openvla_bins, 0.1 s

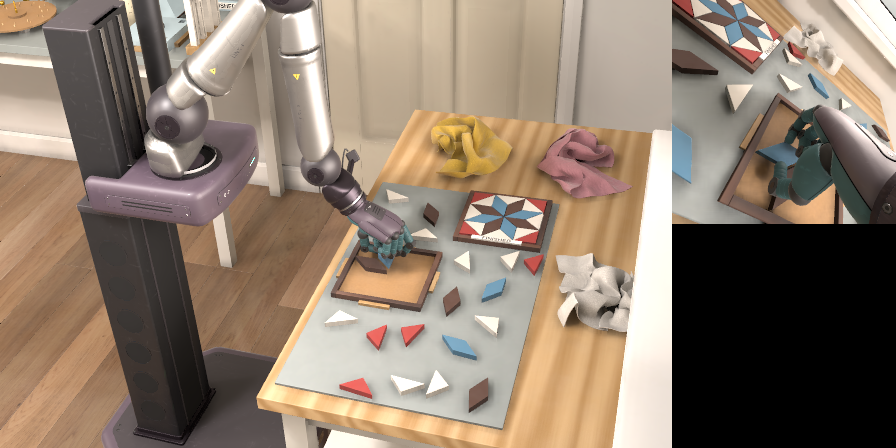R 100 64 1818, 8 80 59, 95 13 -30, 15, tips 17 26 106, 18 67 107, 6 44 66, -10 41 59, -22 41 54. Base. Camera 1123, -7 -82 -57

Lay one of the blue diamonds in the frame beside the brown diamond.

128 130 129 128 128 128 32 128 128 128 128 128 128 128 128 128 128 128 128 128 128 128 128 128 128
